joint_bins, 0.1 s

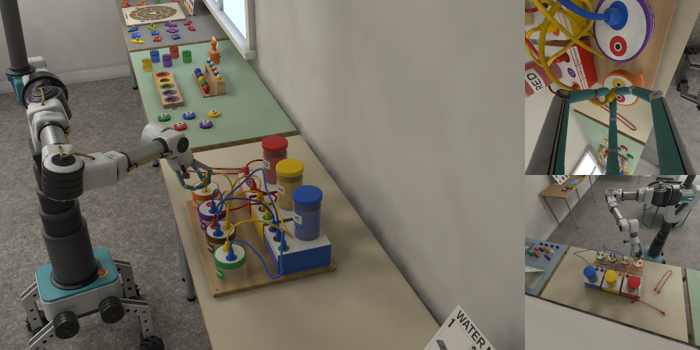R joints 102 99 -110 126 -101 48 67, 456 -334 137, 51 23 -83, -72 65 -26, 13, tips 0 -13 197, 10 6 198, -10 7 198. Torso joints 310. Base. Camera -43 -1940 1224, 34 77 -54, 91 -42 -3

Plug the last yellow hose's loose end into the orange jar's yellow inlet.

127 128 127 127 127 127 128 0 128 128 128 128 128 128 128 128 128 128 128 128 128
